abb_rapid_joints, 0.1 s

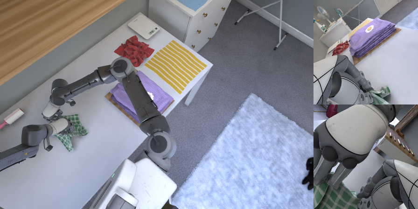R joints 81 43 -87 91 113 -40 -39, 652 -26 141, 0 3 -100, 1 100 3, 0, tips 17 39 135, 25 52 135, 9 54 135, -11 51 132. L joints 102 37 -130 104 20 9 66, 552 -26 140, 0 -3 -100, 0 100 -3, 0, tips 17 -41 135, 25 -55 136, 8 -56 137, -12 -52 132. Torso joints 712. Base. Camera 51 -51 1250, 21 -36 -91, -75 -66 9
T_ROB_R: MoveAbsJ [80.8,42.6,-87.1,91.2,112.7,-39.9,-38.6], vmax, fine, tool0;
T_ROB_R: g_MoveTo 0.0;
T_ROB_R: Set_thumb [16.5,38.6,134.5];
T_ROB_R: Set_index [25.0,52.1,135.1];
T_ROB_R: Set_middle [9.0,54.0,135.0];
T_ROB_R: Set_ring [-11.3,51.0,131.6];
T_ROB_L: MoveAbsJ [102.1,37.1,-130.1,104.4,20.5,9.0,66.1], vmax, fine, tool0;
T_ROB_L: g_MoveTo 0.0;
T_ROB_L: Set_thumb [16.9,-41.0,135.0];
T_ROB_L: Set_index [24.9,-55.4,135.8];
T_ROB_L: Set_middle [8.2,-56.4,137.3];
T_ROB_L: Set_ring [-11.5,-52.5,132.2];
Set_torso [712.0];
Set_base [0.0,0.0,0.0];

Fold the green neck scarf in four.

T_ROB_R: MoveAbsJ [81.9,43.4,-86.0,91.6,113.3,-41.5,-38.1], vmax, fine, tool0;
T_ROB_R: Set_thumb [22.2,80.7,112.1];
T_ROB_R: Set_index [18.0,28.5,122.2];
T_ROB_R: Set_middle [5.6,42.7,128.2];
T_ROB_R: Set_ring [-11.3,51.9,131.5];
T_ROB_L: MoveAbsJ [104.9,37.7,-131.0,105.6,21.0,10.1,67.3], vmax, fine, tool0;
T_ROB_L: Set_thumb [23.2,-85.0,110.9];
T_ROB_L: Set_index [19.6,-30.9,123.2];
T_ROB_L: Set_middle [5.7,-39.7,128.2];
T_ROB_L: Set_ring [-11.4,-51.2,131.6];
Set_base [0.2,0.0,0.0];
